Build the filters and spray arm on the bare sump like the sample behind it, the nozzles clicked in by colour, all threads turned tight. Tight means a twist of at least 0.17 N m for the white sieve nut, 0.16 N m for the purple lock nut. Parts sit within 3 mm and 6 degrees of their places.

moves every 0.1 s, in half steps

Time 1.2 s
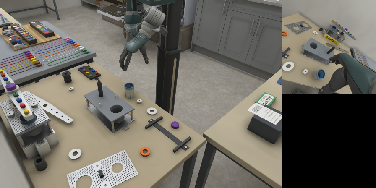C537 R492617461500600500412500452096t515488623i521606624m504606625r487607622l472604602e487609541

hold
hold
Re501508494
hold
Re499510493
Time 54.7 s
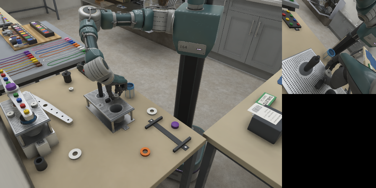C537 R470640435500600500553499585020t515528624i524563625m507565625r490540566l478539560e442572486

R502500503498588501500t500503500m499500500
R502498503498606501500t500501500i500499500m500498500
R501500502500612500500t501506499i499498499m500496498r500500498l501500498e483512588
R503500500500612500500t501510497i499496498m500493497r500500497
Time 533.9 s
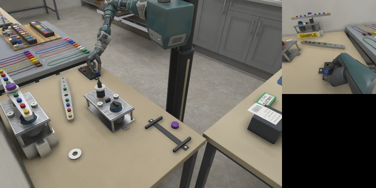C537 R432655512527574439410498457003t516534625i516560626m507544567r490541560l478540554e453590628

Rt498507498i501492498l501500500
Rt497508498i501491498m500500499r500501499l501500499
hold
Rt499504499i501496499r500500499
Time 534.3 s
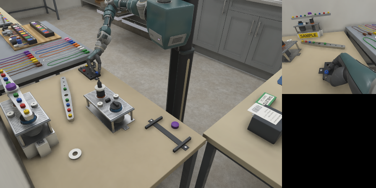C537 R432655512527574439410498457003t516534625i515560626m507544566r490542559l479540554e453590628

R502504499t501500500i500500499m500500501r500499501l500500501
Rt500499500i500501500
Rt500498500i500502500
Rt499497500i499503500
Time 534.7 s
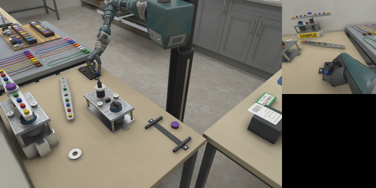C537 R432656512527574439410498457005t517533625i516561626m507544567r490541560l478540555e452590628

Rt499496500i499504500
Rt499492500i499507500m500500502r500500502l500500502
Rt498492500i499508500m500499504l501499503
Rt498497500i499508500l501498503
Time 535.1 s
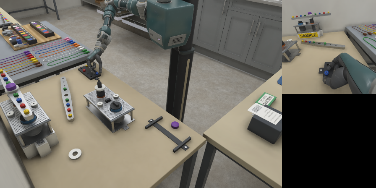C537 R432656512527574439410498457013t516526625i516565625m507543570r490541562l478540557e452590627

Ri499507500m500499503r500500502l501499503
Rm499500502r500500502l500500502
R500500500t500501500i499505501m499500502r500500502
Rr500500502l500500501
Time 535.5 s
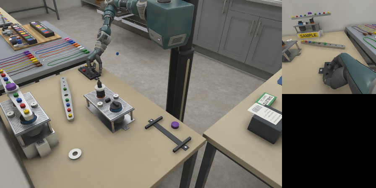C537 R432656512527574439410498457014t515527625i515569625m506543573r490541564l478539559e452590627

Rm500500501
R503492500i499501501
R502478499
R503474498i500497500
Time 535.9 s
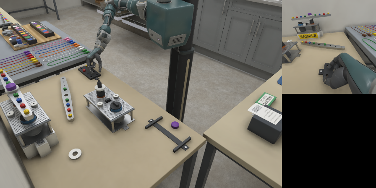C537 R432653512527574439410498457015t515527625i514571626m506543574r490541565l479539560e453589628

Ri500496499
hold
Ri500498500
hold
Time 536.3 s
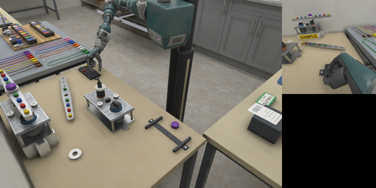C537 R432652512527574439410498457013t515527625i515568626m506543574r490541565l479539560e453588628

hold
Rm500501501
Rt500495501i501507501m500501507
Rt500482502i501520502m499508528
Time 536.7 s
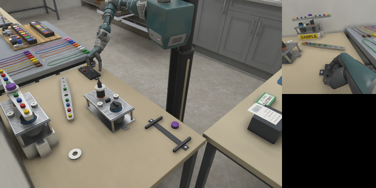C537 R432652512527574439410498457017t515525625i515571626m506543578r490541565l479539560e453588628

Rt500469500i504530500m498534546
Rt500467497i507530497m499555543
Rt500477496i506520496m501551523
Ri505510498m501534505
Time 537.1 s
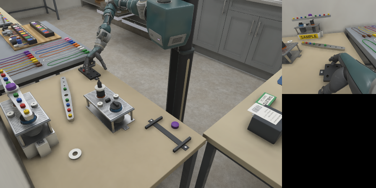C537 R432652512527574439410498457095t515490624i522604624m505596626r490541565l479539560e453588628

Rm501515500
hold
hold
hold
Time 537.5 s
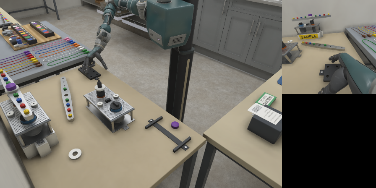C537 R432652512527574439410498457096t515488623i524606624m506606626r490541565l479539560e453588628

hold
hold
hold
hold
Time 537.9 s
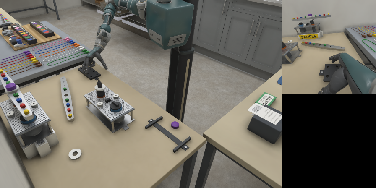C537 R432652512527574439410498457096t515488623i524606624m506606626r490541565l479539560e453588628

hold
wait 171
R503478500t500510501i500492501m500495499
R502458499501500502500t500516501i500486501m500489499
R500444497509502505500t500516501i500486501m500489500
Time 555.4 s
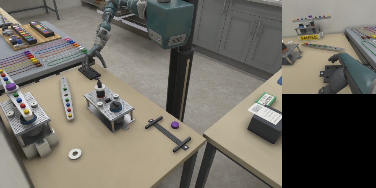C537 R432648512527575439410498457088t515497624i524598625m506601625r490541565l479539560e454587629

R501446494519502508500t500514500i500488500m501487500
R498448494526502510500t500514500i500488500m501487500e483476488
R493452495533504512500t500514500i500489500m500488500
R485456497534504514500t500513500i500489500m500488500
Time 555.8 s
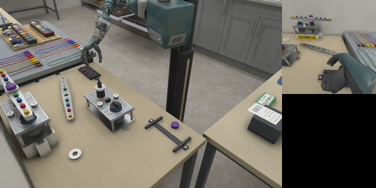C537 R431638512520586452409499459055t515514624i524582625m507585625r490541565l479539560e451582627

R478462497534504514500t500510500i500488500m500488500
R468474498534504514500t500509500i500488500m500488500
R460484498536504513500t500501500i500494500m500488500e458470447
R458492498536504513500t500502500i500495500m500495500
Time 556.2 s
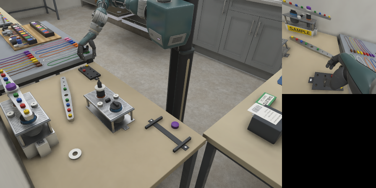C537 R424632513510596474408500462030t515525624i524569626m506571625r490541565l479539560e442577618

R459494500536506513500t500499500i500499500
R462498500533504512500t500504499i500496499m500500499l500500499
R463498499530504512500t500501500i500499500m500498500l501500500
R479498499519502508500i500499500m500499500
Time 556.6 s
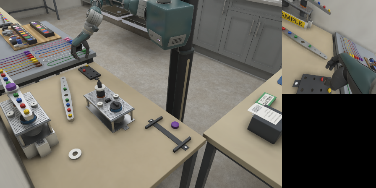C537 R415632514502600497406501465026t515526624i524566625m506568625r490541565l479539559e435572607

Rt501504500i500498500m500498500r500500499l500500499
R503500500t500501500i500501500m500499500r500499501l500501500
Rt500502500i500499500r500499500
Rt500499500i500501500r500500501l500500501
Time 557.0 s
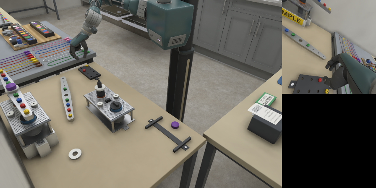C537 R413632514500600500406500465024t515527624i524566625m506567625r490540566l479540559e434572605

hold
Ri500501500
R502500499
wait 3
R503492508500508500500
R502488516500518500500
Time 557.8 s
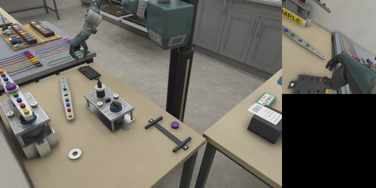C537 R413632514500600500406501467025t515527624i524567625m506567625r490540566l478539560e434572605

R502500519501528502500
R501518517501534502500
R502534512502536499500e486508476
R501538507500538500500e483506472
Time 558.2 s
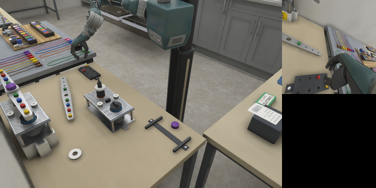C537 R413634518500600500401500486025t515527624i524567625m506567625r490540566l478539560e433573603

R502540503501538502500
R502540503501538502500
R503540500500538500500
R503540500500536500500
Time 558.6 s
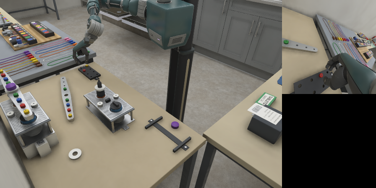C537 R413643518501600500401501516025t515527624i524567625m506567625r490540566l478539560e429576595

R503540500503532500500
R503536500503524500500
R503522500500514500500
hold
